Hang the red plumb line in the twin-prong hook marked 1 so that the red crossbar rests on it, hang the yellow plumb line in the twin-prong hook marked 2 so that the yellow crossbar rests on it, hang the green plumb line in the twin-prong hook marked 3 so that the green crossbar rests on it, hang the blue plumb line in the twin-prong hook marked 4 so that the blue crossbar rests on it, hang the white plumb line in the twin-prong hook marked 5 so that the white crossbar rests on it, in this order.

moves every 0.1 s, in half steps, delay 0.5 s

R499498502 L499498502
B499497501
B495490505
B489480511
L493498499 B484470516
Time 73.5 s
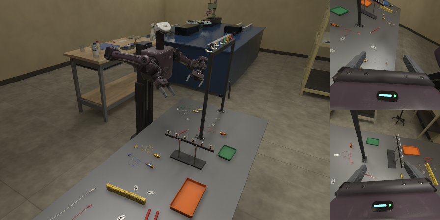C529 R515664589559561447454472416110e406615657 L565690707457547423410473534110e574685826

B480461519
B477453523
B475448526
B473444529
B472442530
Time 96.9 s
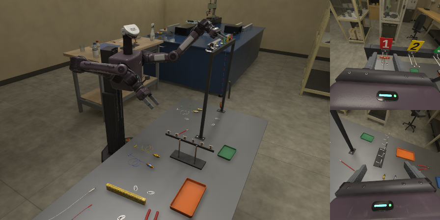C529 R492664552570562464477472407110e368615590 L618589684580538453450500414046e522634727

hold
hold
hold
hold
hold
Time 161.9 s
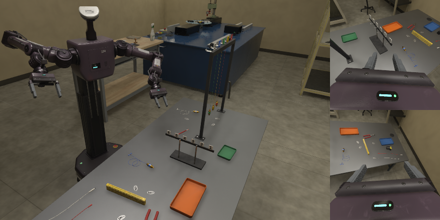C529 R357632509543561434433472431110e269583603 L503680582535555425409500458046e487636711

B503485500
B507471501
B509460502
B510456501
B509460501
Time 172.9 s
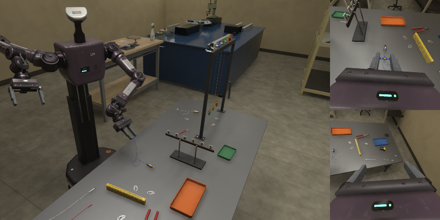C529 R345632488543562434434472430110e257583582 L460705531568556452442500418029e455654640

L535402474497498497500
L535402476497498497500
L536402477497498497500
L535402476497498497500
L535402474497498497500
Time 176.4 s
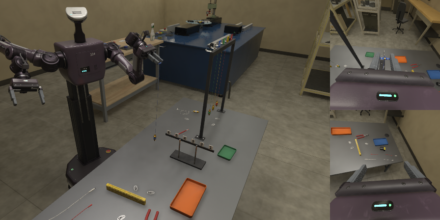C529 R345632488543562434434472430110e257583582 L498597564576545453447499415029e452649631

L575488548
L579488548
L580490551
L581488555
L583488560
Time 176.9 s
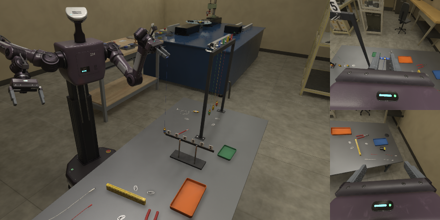C529 R345632488543562434434472430110e257584582 L509595581576545453448499415029e451651631

L581488564499498497500
L580488566
L578488565
L576488562
L571488557
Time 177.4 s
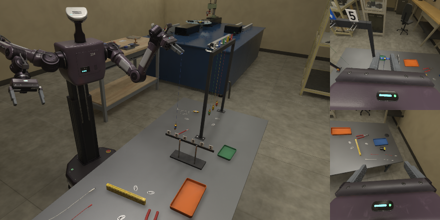C529 R345632488543562434434472430110e257584582 L534592596576545454448499415029e458644634

L564488552
L557488549e531468549
L548488545e529468554
L542490545500498500500e524470544
L538490547e518474543
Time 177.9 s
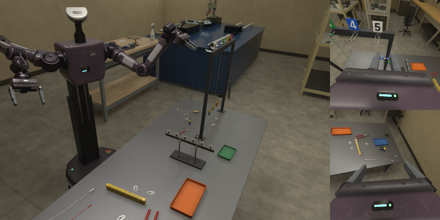C529 R345632488543561434434472430110e257584582 L555589612577545454449500414029e467636643

L532488547e516474542
L526488544e514474537
L520492535
L510494522
L502496510
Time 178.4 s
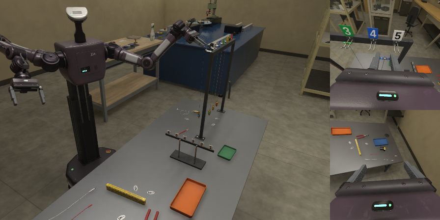C529 R345632488543561434434472431110e257584582 L568587623577545455449500414029e473629653

hold
hold
hold
L497498503
hold
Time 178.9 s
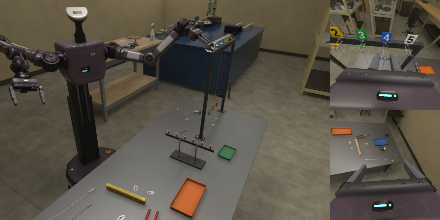C529 R345632488543561434434472431110e257583582 L574585632577545455449499414029e476623661

hold
L493500501
hold
hold
hold
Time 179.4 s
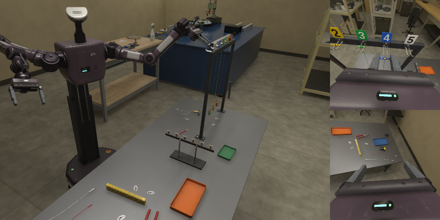C529 R345632488543562434434472431110e257583582 L574585632577545455450500414029e476623661

hold
hold
hold
L501496498
L504496495
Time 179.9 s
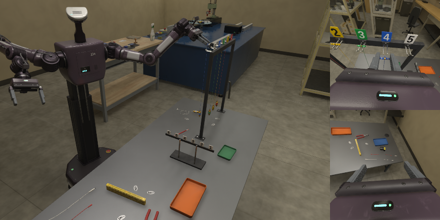C529 R345632488543561434434472431110e257583582 L574586632577545455450500414029e476623660

L507498494499500497500
L509498495
L510498493
L510498493
L510498493
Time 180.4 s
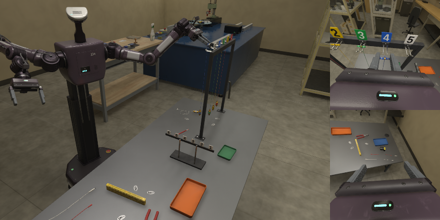C529 R345632488543561434434472431110e257583582 L575585631577545455449500414029e476623661

L510496493
L510498493e502490516
L509500495
L509504495
L510506493
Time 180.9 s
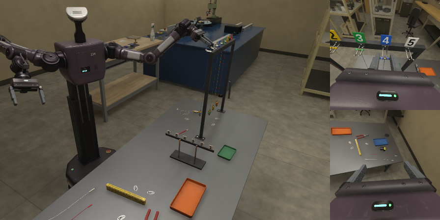C529 R345632488543561434434472430110e257583582 L578586629577544455449500414029e477622663

L510508493
L509510495
L507508494
L503504497500500500517
L500500500
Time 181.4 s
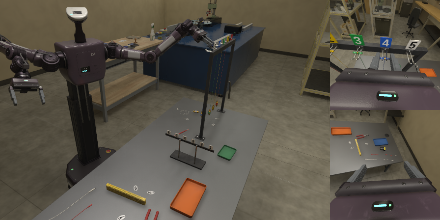C529 R345632488543561434434472431110e257584582 L582587627577544455449500414029e478620665

hold
L497498501
hold
hold
hold
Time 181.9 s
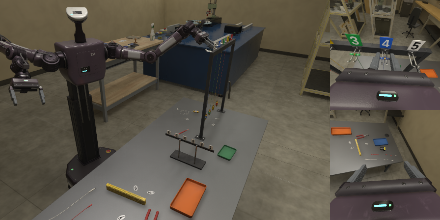C529 R345632488543562434434472430110e257584582 L584589626577544455450500414029e478619666

hold
hold
hold
hold
hold
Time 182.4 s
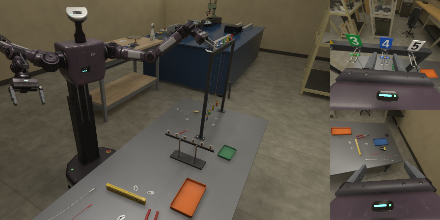C529 R345632488543561434434472431110e257584582 L584589626577544455449500414046e478619666

hold
hold
hold
hold
hold
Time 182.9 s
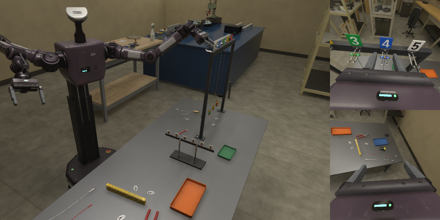C529 R345632488543561434434472431110e257584582 L584589626577544455450500414046e478619666

hold
hold
hold
hold
hold
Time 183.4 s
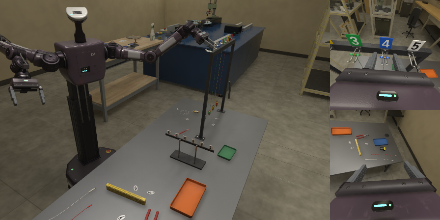C529 R345632488543561434434472431110e257584582 L584589626577544455449500414046e478619666

hold
hold
hold
hold
hold
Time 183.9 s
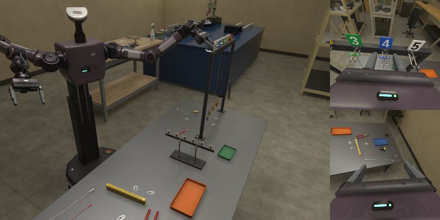C529 R345632488543561434434472431110e257584582 L584589626577544455449500414046e478619666

hold
hold
hold
hold
hold
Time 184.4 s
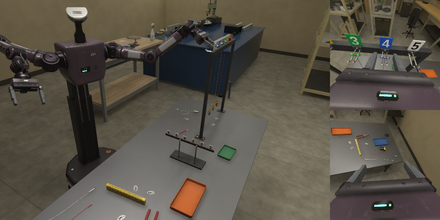C529 R345632488543561434434472431110e257584582 L584589626577544455449500414046e478619666

hold
hold
hold
hold
hold
